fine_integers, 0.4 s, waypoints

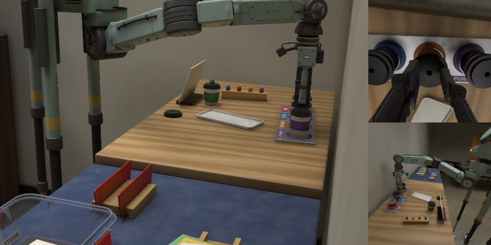R 844 10 101, 0 0 -100, 9 -100 0, 30. Base. Camera 917 -1405 445, -28 91 -30, 95 30 3
84404,998,10116,31383,1395,74,3032,0,0,0

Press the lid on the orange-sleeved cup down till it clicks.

84452,1004,9018,31385,1398,50,3097,-44,-27,-2
